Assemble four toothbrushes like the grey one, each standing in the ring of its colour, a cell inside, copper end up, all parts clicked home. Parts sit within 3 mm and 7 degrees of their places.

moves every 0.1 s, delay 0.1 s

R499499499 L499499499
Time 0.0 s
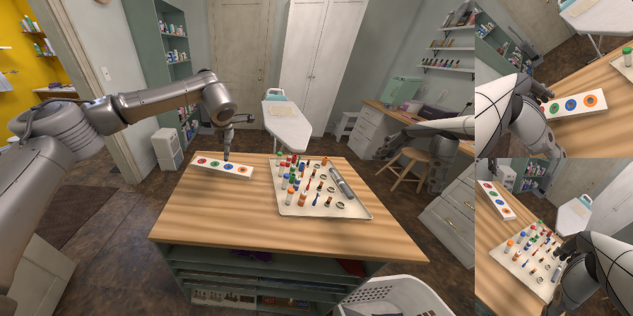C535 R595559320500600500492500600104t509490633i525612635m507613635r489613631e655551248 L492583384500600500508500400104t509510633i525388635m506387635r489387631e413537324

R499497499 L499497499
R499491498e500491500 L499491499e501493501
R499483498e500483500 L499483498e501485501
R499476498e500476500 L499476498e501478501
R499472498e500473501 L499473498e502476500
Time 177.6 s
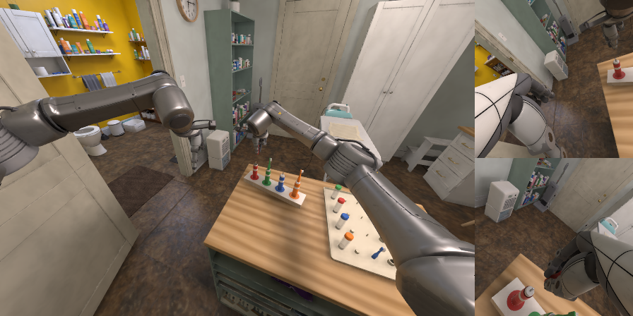C535 R528614427502600503531496595002t517541634i525558635m506561635r489546560e580567335 L466583372500600500508500400104t509510633i525388635m506387635r489387631e389536310

R500524500501499500500t498513496
R501512499t498513495
Rt498513495
Rt498513495
Rt498513496
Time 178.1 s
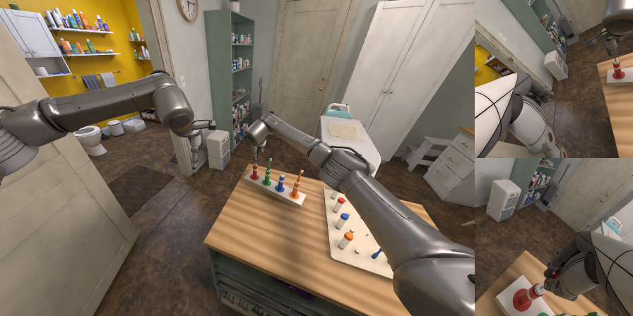C535 R527623428502600504530496595002t517542634i526558635m507562635r489546560e577572335 L466583372500600500508500400104t509510633i525388635m506387635r489387631e388536310

Rt498513496
Rt498513496
R501500498t498513495
R502500498t497513495
Rt497513495
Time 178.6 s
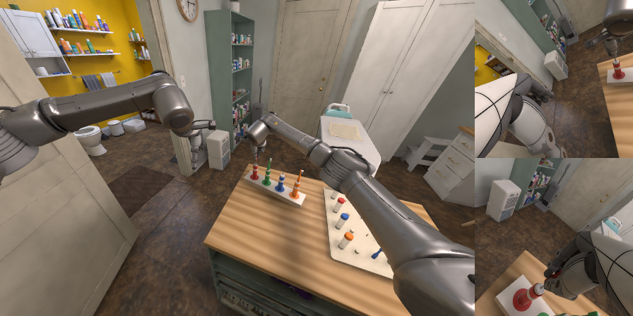C535 R527623428502600504530495595002t517541634i526558635m507562635r489546560e577572335 L466583372500600500508500400104t509510633i525388635m506387635r489387631e389536310

Rt497513495
Rt497513496
Rt497513496
Rt497513496
R499500498t497513495
R498501498t497513495
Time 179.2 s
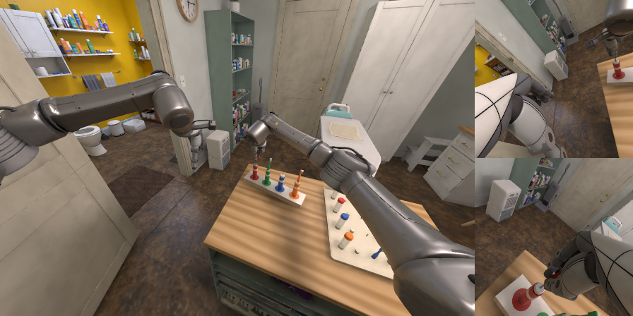C535 R528623428502600504530495595002t517541634i526558635m507562635r489546560e578572335 L466583372500600500508500400104t509510633i525388635m506387635r489387631e389536310

R499503498t497513495
R500505498t497513495
R500507498t497513495
R500505499t497513496
R501502499t497512496
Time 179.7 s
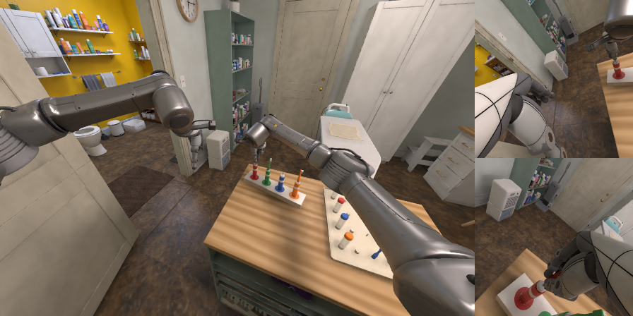C535 R527626428502600504530496595002t517541634i526558635m507562635r489546560e577573335 L466583372500600500508500400104t509510633i525388635m506387635r489387631e389536310

Rt496512496
Rt496513495
Rt496513495
R500503499t497517494i499494498m499490495
R501509499t497518493i499494497m499489495e494510499
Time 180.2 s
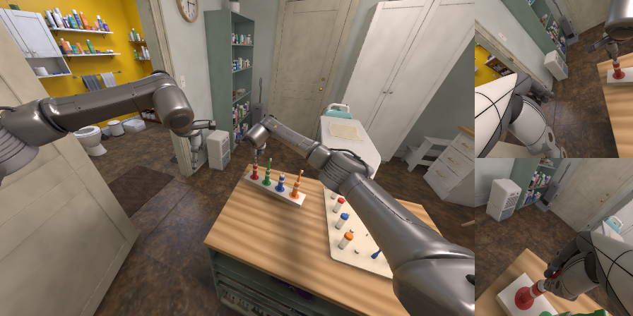C535 R527626428502600504530495595002t517541634i526558635m507561635r489546560e577574335 L466583372500600500508500400104t509510633i525388635m506387635r489387631e389536310

R501513498t497518493e494511499
R501513498t497517493
R502511499t502519493i498493497m500491496
R502511499t502518493
R501509499t502517493
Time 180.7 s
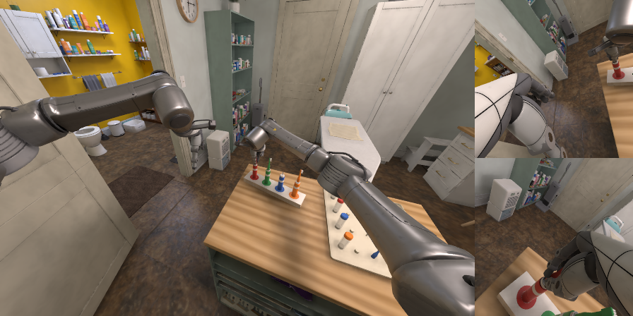C535 R527630428502600505530495595000t517544633i526557634m506561635r489546560e577576335 L466583372500600500508500400104t509510633i525388635m506387635r489387631e389536311

R501508499t501517493
R501505499t501517493
R501500499t501517494
R501496499t501516494
R501492498t501517494
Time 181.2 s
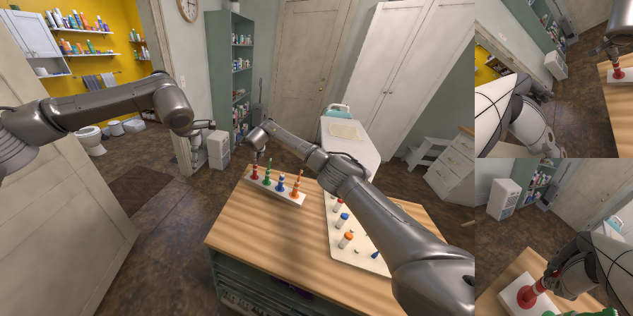C535 R527629428502600504530495595000t518544633i526558635m506562635r489546560e576576335 L466583372500600500508500400104t509510633i525388635m506387635r489387631e389536311

R501491498t501517494i497492497
Rt501517493
Rt501517493
Rt501516493
Rt501516493
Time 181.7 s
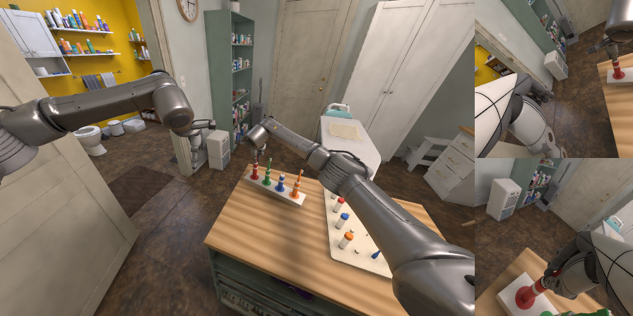C535 R527627428502600504530495595000t518545633i526559635m506562635r489546560e577575334 L466583372500600500508500400104t509510633i525388635m506387635r489387631e388536310

R500500499t501514494i498493497m500491496r500500501
R501502498t499503498i499501499m501498498r500499505
R501503498t498490500i501509500m501506499r501497507
R501502498t498486501i501512500m501509500r500499507
Rt497485501i501512500m500508500r500499506
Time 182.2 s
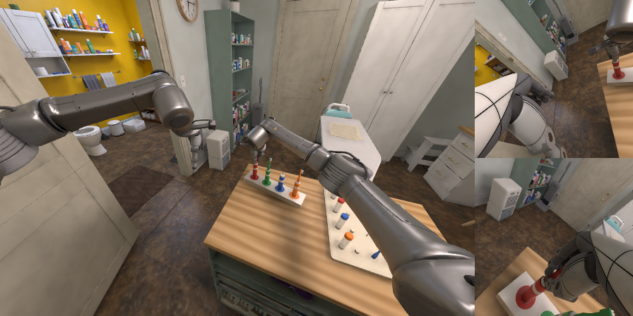C535 R527629428502600504530495595008t517541633i526563635m507566635r489544566e577575334 L466583372500600500508500400104t509510633i525388635m506387635r489387631e388536310

Rt499492501i499509500m500506500r500500505
R500498499m500503500r500499503
R500497499
R500490498t500501500i500498500m500499500
R500480498i500497500m500498500
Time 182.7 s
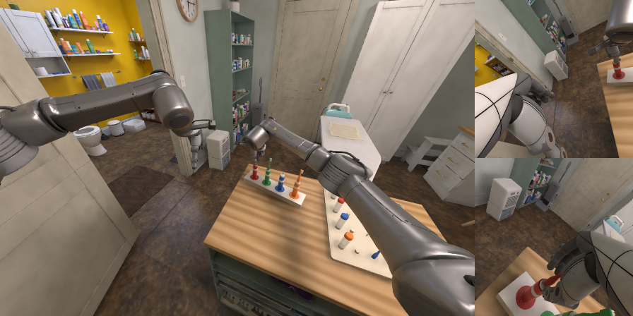C535 R527628428502600504530495595029t515529634i526575635m507574635r489543571e577575334 L466583372500600500508500400104t509510633i525388635m506387635r489387631e389536310

R500467498
R500456498
R505451494500501500500e504479502
R511451487500504500500e510481500
R521463478500505500500e522487496
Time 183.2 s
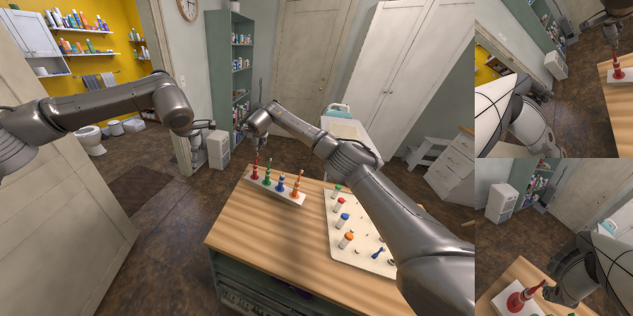C535 R529608426502600505532495595025t515530634i526572635m507572635r489543571e580567335 L466583372500600500508500400104t509510633i525388635m506387635r489387631e389536310

R530478469500506500500e533496491
R536493463499506500500
R538503461499506500500
R538509461498506500500
R537513461498506500500
